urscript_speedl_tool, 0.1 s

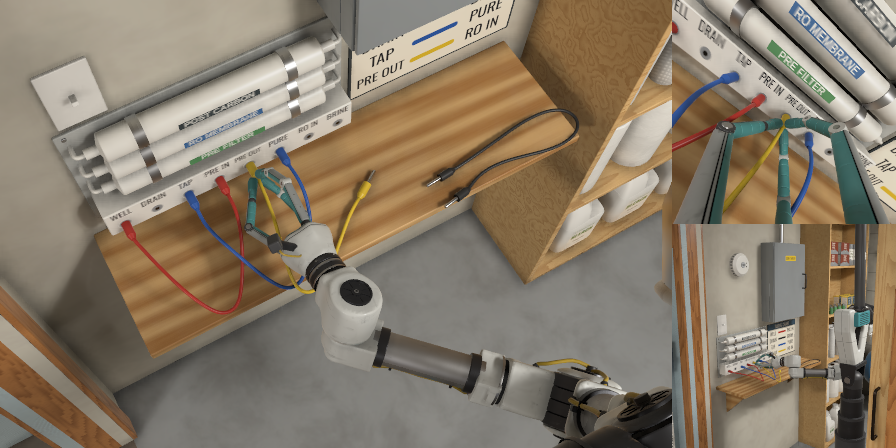R -122 1214 657, -51 21 84, 83 -15 54, 5, tips 0 -9 198, 7 4 198, -9 4 198. Base. Camera 2092, 0 90 43, 100 0 0

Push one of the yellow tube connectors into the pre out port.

speedl(in_tool([0.001, 0.001, -0.023, 0.00, 0.00, 0.00]), a=5)
rq_move(233)
set_thumb([0.000, -0.072, 0.019])
set_index([0.081, 0.044, 0.025])
set_middle([-0.080, 0.044, 0.025])
set_base([0.000, 0.000, 0.00])
